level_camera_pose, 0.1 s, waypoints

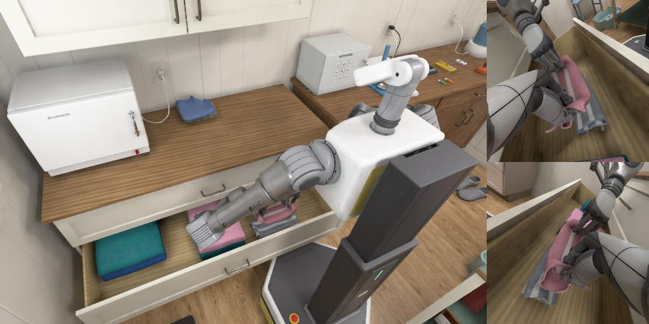R 271 1204 899, -1 100 -1, -93 -1 -37, 6, tips 17 38 135, 25 60 136, 7 61 135, -12 54 132. L 114 1205 827, 2 100 0, -85 2 -53, 6, tips 16 -35 135, 25 -57 137, 7 -57 136, -11 -52 132. Base. Camera 1375, 2 71 71, 100 -3 0
R568801475499600499407499463006t500500500i500500500m500500500r500500500 L529801457502600500415502447006t500500500i500500500m500500500r500500500 B500500500

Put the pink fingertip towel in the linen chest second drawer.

R571812476501600500407501463001t501514496i498492497m499495498r500499500 L531812458500600500415499447000t502482494i497513495m499504498r500501500
